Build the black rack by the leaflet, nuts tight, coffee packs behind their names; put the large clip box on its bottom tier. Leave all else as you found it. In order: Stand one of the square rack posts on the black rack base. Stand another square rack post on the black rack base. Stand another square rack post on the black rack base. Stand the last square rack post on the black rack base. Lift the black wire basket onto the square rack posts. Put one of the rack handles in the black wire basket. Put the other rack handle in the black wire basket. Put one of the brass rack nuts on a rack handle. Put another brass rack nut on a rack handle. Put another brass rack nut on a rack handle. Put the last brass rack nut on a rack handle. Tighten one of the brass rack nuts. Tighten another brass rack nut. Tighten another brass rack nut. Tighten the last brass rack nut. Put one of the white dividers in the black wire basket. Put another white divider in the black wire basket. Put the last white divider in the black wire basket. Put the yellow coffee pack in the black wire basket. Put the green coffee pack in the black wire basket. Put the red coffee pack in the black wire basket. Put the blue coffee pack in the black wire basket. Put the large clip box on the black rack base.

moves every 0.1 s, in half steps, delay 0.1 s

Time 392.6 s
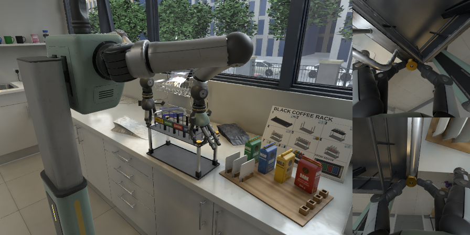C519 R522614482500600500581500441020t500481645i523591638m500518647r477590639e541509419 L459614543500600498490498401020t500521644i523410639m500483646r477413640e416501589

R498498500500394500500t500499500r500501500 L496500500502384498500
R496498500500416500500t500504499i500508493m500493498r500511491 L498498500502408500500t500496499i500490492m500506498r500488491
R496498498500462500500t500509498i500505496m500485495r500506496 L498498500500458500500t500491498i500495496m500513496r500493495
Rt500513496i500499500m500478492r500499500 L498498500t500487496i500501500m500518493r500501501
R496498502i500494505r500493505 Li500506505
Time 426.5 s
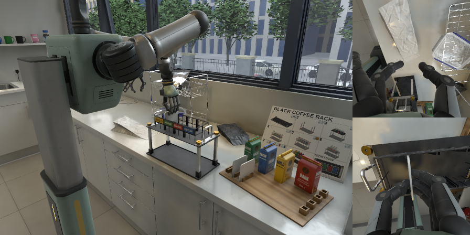C519 R490596537508600496571491430000t500490644i523507646m500507646r477507646e518488484 L430587635501600500583499556032t500526644i523398629m500476647r477398629e367496599

Rt500499500i500501500m500501500r500501500
hold
Rt500499500i500501500m500501500r500501500
R500500496t500499500i500501500m500501500r500501500
Rt500497500i500503500m500503500r500503500
Rt500492500i500507500m500507500r500507500
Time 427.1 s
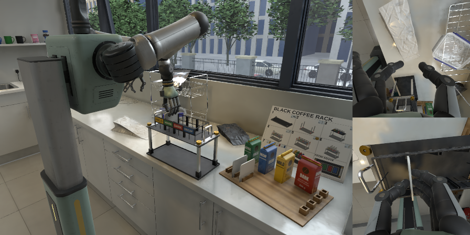C519 R490597537508600496571491430003t500488645i523509646m500509647r477509647e518489485 L430587635501600500583499556032t500526644i523398629m500476647r477398629e367496599

Rt500491500i500508500m500508500r500508500
Rt500494500i500507500m500507500
Rr500504500
hold
R500494498
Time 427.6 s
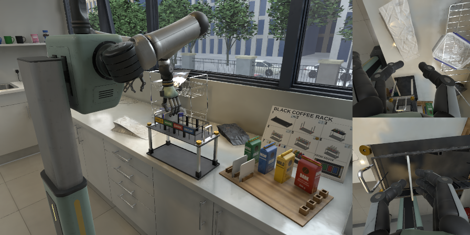C519 R490597537508600496571491430019t500481645i523517646m500518647r477517647e518489485 L430587635501600500583499556032t500526644i523398629m500476647r477398629e367496599

R500476498
R500454496500502500500
R500440496502516500500
R502434496504530500500
R509434491504544500500e493456477
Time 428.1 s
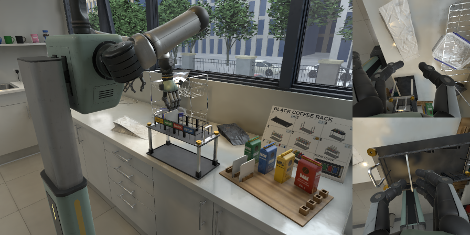C519 R490588537508600496568492427020t500481645i523518646m500518647r477518647e518485482 L430587635501600500583499556032t500526644i523398629m500476647r477398629e367496599

R518442484504554500500e493452471
R537466474504558500500e512478462
R556494462504558500500e533508456
R569512454504560500500e543520449
R575520449504558500500
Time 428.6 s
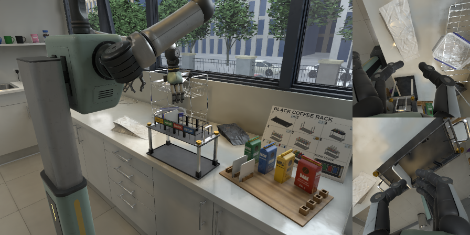C519 R499577531507600496519495402020t500481645i523518646m500518647r477518647e521477472 L430587635501600500583499556032t500526644i523398629m500476647r477398629e367496599

R575522447504558500500
R573520448504558500500
R571520450504558498500
R571520450504558498500
R575520449504558500500e524522445
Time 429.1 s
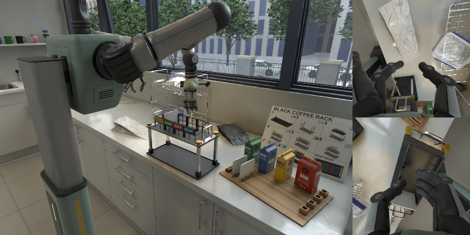C519 R520584518505600497463499407020t500481645i523518646m500518647r477518647e532484455 L430587635501600500583499556032t500526644i523398629m500476647r477398629e367496599

R577520449504558500500
R575520449504558498500
R573522450502560498500
R573520452502558500500
R573520452504558500500
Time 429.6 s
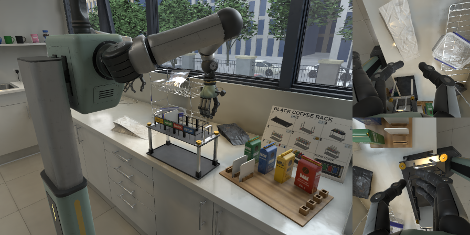C519 R541590505504600497419501441020t500481645i523518646m500518647r477518647e538491439 L431587635501600500583499556032t500526644i523398629m500476647r477398629e367495599

R573522450504560500500
R573522450502558500500e505520469
R573522452502558500500e504518477
R571522454502558498500e504520481
R560530459502558498500
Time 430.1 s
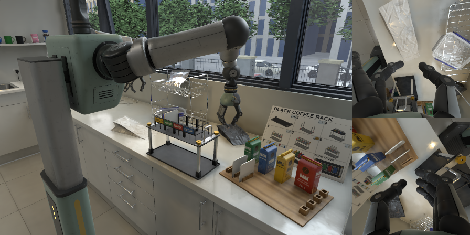C519 R561596492502600498400502494020t500481645i523518646m500518647r477518647e540498428 L431587635501600500583499556032t500526644i523398629m500476647r477398629e367496599

R551540466504558500500
R539552473504558500500
R528562481502560500500
R515574490502558500500
R506582497502556500500
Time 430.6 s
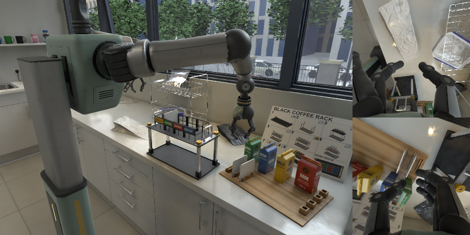C519 R573610485500600499412501548020t500481645i523518646m500518647r477518647e541507425 L431587635501600500583499556032t500526644i523398629m500476647r477398629e367496599

R500580500502554500500
R498570500502548500500
R498554500502536500500
R498536498502524500500
R496518498
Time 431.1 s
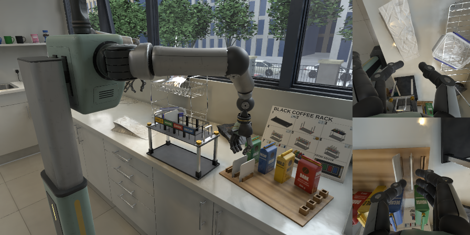C519 R574630486499600500441500581020t500481645i523518646m500518647r477518647e542519429 L431587635501600500583499556032t500526644i523398629m500476647r477398629e367496599

hold
R498496500500500500500
hold
hold
hold
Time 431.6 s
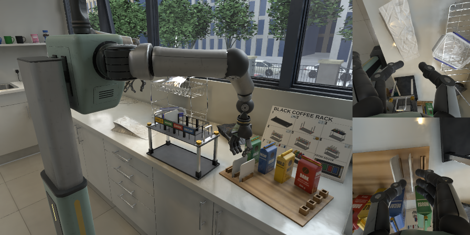C519 R574631486499600500443500582020t500481645i523518646m500518647r477518647e542521429 L431587635501600500583499556032t500526644i523398629m500476647r477398629e367496599

hold
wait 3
R498518500
R500538502
R500542502
R500530500
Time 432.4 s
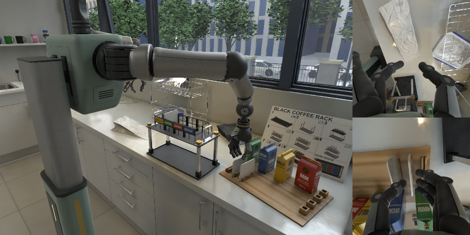C519 R574636486499600500443500582020t500481645i523518646m500518647r477518647e542524431 L431587635501600500583499556032t500526644i523398629m500476647r477398629e367496599

R498516498
hold
hold
Rt500501500i500499500m500498500r500498500
Rt500504500i500495500m500495500r500495500
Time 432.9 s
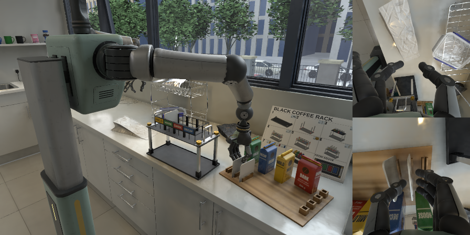C519 R574640486499600500443499582020t500481645i523518646m500518647r477518647e542526433 L431587635501600500583499556032t500526644i523398629m500476647r477398629e367496599

hold
Rt500504500i500495500m500495500r500495500
Rt500504500i500495500m500495500r500495500
Rt500504500i500495500m500495500r500495500
Rt500504500i500495500m500495500r500495500
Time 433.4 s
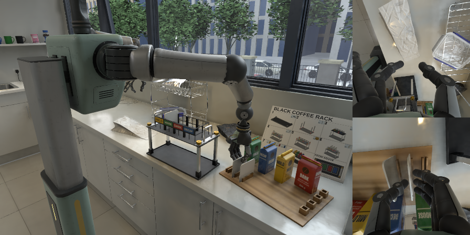C519 R574640486499600500443499582009t500485645i523512647m500511647r477511647e542526433 L431587635501600500583499556032t500526644i523398629m500476647r477398629e367496599

Rt500504500i500495500m500495500r500495500
Rt500504500i500495500m500495500r500495500
Rt500499500i500499500m500499500r500499500
Rt500504498i500498499m500498499r500498499
Rt500509495i500497497m500496497r500496497
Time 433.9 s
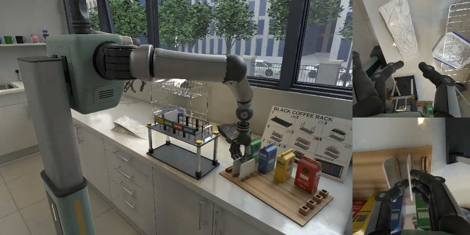C519 R574640486499600500443499582002t500487645i523507647m500507647r477507647e542526433 L431587635501600500583499556032t500526644i523398629m500476647r477398629e367496599

R498496498t500513494i500495497m500494497r500494497
R498482498
R500466498
R500460498
R498466498
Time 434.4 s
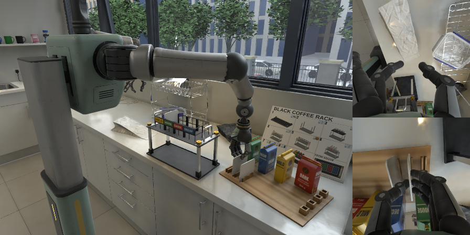C519 R574635486499600500443499582000t500489644i523507646m500506646r477507646e542524431 L431587635501600500583499556032t500526644i523398629m500476647r477398629e367496599

R498480498
hold
hold
R498498498
R498494498
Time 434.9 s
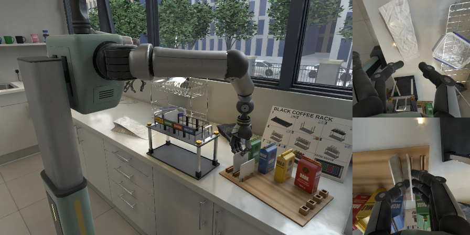C519 R574632486499600500443499582000t500490644i523507646m500507646r477507646e542522430 L431587635501600500583499556032t500526644i523398629m500476647r477398629e367496599

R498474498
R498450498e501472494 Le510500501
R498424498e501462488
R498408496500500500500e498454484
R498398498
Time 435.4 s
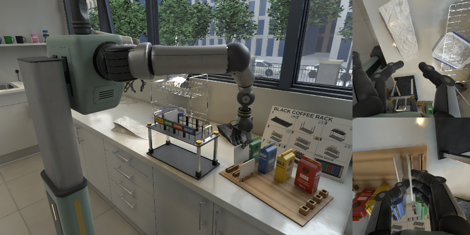C519 R574619486500600501443499582000t500490644i523507646m500507646r477507646e542517427 L431587635501600500583499556032t500526644i523398629m500476647r477398629e367496599

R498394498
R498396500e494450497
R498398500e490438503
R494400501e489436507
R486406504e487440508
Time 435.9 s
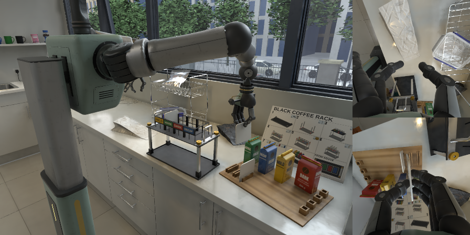C519 R574591486500600501443499582000t500490644i523507646m500507646r477507646e540502423 L431587635501600500583499556032t500526644i523398629m500476647r477398629e367496599

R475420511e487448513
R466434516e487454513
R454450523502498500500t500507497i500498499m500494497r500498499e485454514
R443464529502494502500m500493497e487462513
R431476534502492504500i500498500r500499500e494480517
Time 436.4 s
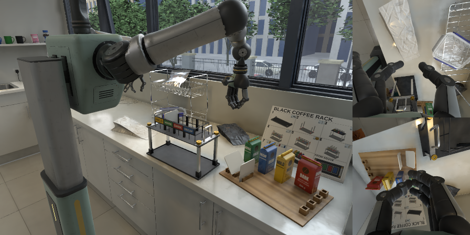C519 R565573491500600501442499581000t500494642i523502644m500507646r477501644e536488423 L431587635501600500583499556032t500526644i523398629m500476647r477398629e367495599

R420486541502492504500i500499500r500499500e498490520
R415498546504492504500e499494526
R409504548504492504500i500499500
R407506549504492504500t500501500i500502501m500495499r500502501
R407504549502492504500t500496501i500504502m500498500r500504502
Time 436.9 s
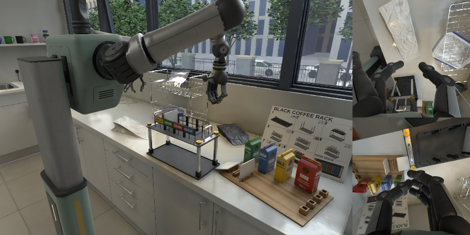C519 R542571503497600504436495577000t500494642i523501644m500507646r477500644e535484427 L431587635501600500583499556032t500526644i523398629m500476647r477398629e367495599

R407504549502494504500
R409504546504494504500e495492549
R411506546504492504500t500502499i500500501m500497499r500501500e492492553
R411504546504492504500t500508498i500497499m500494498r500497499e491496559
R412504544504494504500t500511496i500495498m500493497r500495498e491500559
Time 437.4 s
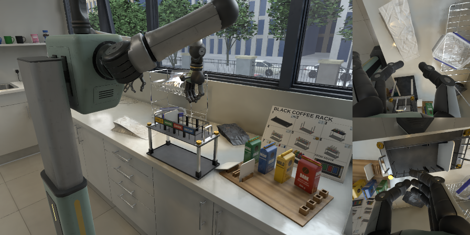C519 R520573516495600506431492572000t500491643i523505646m500506647r477504646e534482440 L431587635501600500583499556032t500526644i523398629m500476647r477398629e367495599

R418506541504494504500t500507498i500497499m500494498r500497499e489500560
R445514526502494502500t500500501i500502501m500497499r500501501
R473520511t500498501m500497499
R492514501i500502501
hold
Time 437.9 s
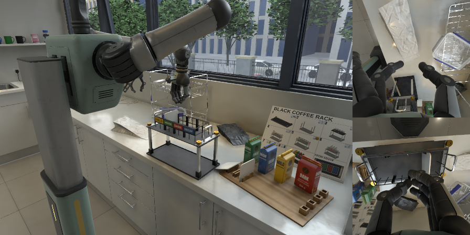C519 R502577525493600507428490569000t500492644i523503646m500507647r477502646e532483453 L430587635501600500583499556032t500526644i523398629m500476647r477398629e367495599

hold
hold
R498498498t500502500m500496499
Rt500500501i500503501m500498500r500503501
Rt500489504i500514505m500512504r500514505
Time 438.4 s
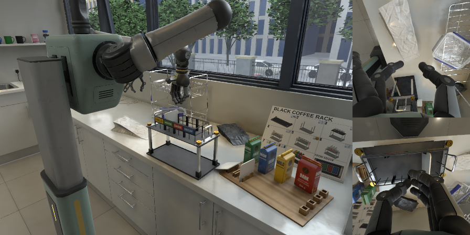C519 R502577525493599508428490569000t500492644i523503646m500506647r477503646e532483453 L430587635501600500583499556032t500526644i523398629m500476647r477398629e367495599

R502500496t500466508i500552506m500536506r500550507
Rt500448505i500585490m500556502r500583492
Rt500446499i500583479m500547499r500582481
Rm500535494r500556477
Rt500474493i500525484m500521494
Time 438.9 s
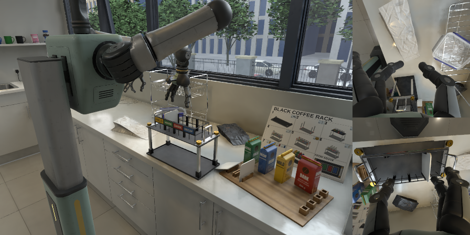C519 R502577525493599508428490569085t500451652i523577646m500553653r477575647e532483453 L431587635501600500583499556032t500526644i523398629m500476647r477398629e367495599

Ri500509493r500510492
Rr500506494
Rt500495498r500504496 Lt500501501i500501501m500499500r500501501
Rr500503497 Lt500511504i500506505m500489503r500506505
Rt500498499r500504496 Lt500529505i500516511m500471504r500516511
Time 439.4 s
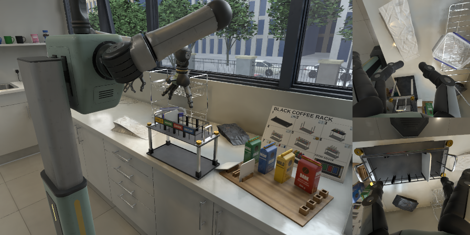C519 R502577525493599508428490569126t500426646i523603629m500573647r477600632e532483453 L431587635501600500583499556032t500526645i523398629m500476647r477398629e367495599

Rr500504496 Lt500542502i500524515m500462502r500524515
Lt500540498i500523513m500464498r500523513
Lt500527496m500476496
Lt500516495m500485496
hold
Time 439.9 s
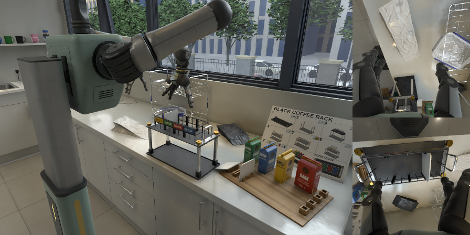C519 R502577525493599508428490569126t500424645i523603629m500574647r477598633e532483453 L430587635501600500583499556121t500570647i523424646m500431648r477424646e367495599

Rr500504496
R503500494500498500500t500503500m500498500 Lt500500499i500504500m500502499r500503500
R515502488502490500500t500502501m500497501 Lt500495500i500507500m500506500r500507500
R528506483502480498500t500506502i500498501m500490503r500503498 Lt500492500i500509500m500510500r500509500
R542512477502472498500t500502500i500500499m500499500r500504496 Lt500490500i500510500m500510500r500510500
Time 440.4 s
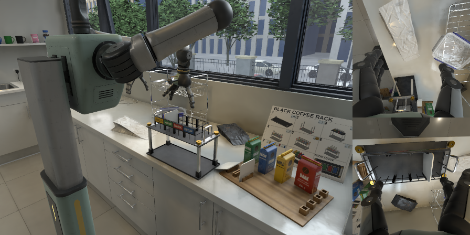C519 R503577524493599508426489566126t500426645i523603629m500572647r477598633e533484451 L430587635501600500583499556125t500573645i523429647m500429647r477429647e367495599

R551514474504468498500t500502501i500500499m500498501 Lt500490500i500510500m500511500r500511500
R553514472504466498500t500506502i500498502m500492502r500500499 Lt500492500i500511500m500511500r500511500
R553514472504466496500t500500499i500501499m500501498r500502498 Lt500494500i500511500m500511500r500511500
R553514472504464496500t500502500i500500501m500497500r500501500e505504473 Lt500494499i500512500m500511500r500511500
R553514472504464496500t500496498i500502499m500507497r500502499e503502475 Lt500494499i500512500m500511500r500512500
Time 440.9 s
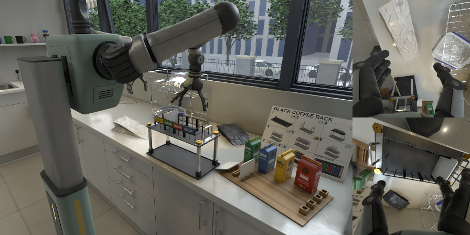C519 R518582518493599509408490538116t500431647i523601630m500565649r477601630e536486442 L431587635501600500583499556094t500560646i523447647m500447647r477447647e367495599

R553514472504464496500t500498499m500504499 Lt500493499i500512500m500511500r500512500
R553514472504466496500t500498499 Lt500491500i500512500m500512500r500512500
R553514472502464498500m500501499 Lt500490500i500512500m500512500r500511500
R553516472502464498500e510526479 Lt500490500i500512500m500512500r500512500
R553516472504466496500 Lt500490500i500512500m500512500r500512500
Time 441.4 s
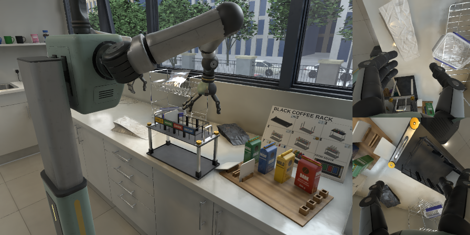C519 R533586511492599509400492504123t500429645i523602630m500569647r477603629e537488434 L431587635501600500583499556068t500549645i523464647m500464647r477463647e367495599

R553514472504466496500 Lt500490500i500512500m500512500r500512500
R551512472504464496500e508526483 Lt500490500i500505500m500506500r500505500
R551514472504464496500 Lt500489500i500505500m500506500r500505500
R551516472502466496500 Lt500488500i500503500r500504500
R553516474502464496500 Lt500488500
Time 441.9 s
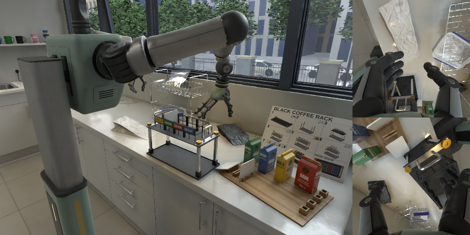C519 R548590504492599510405496471123t500429645i523602630m500570646r477603629e539495427 L431587635501600500583499556042t500536645i523476647m500476647r477475647e367495599

R550520476504464498500e506524495 Lt500498500m500502500
R544526477504464498500e508530495 Lt500492498i500505499m500505499r500505499
R540538477504464496500e506528503 Lt500498500i500501500m500500499r500500499
R532548484504470496500e507532509 Lt500497500
R523560487502484498500e508538513 Lt500492498i500503499m500502499r500503499
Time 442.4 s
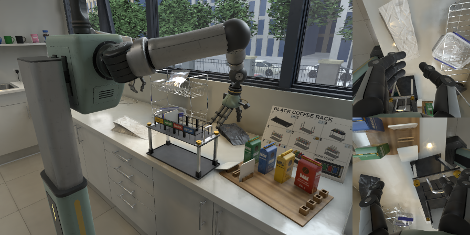C519 R561599498492599510420499440123t500429645i523602630m500570646r477603629e540500426 L431587635501600500583499556029t500526645i523480646m500480646r477480646e367495599

R515570490e508540515 Lt500500501i500498500m500499501r500499501
R509580495e507542523 Lt500499500i500499500
R504590498e507550523 Lt500501501i500497501m500498501
R500598498e506566521
R498598498 Li500499500r500499500
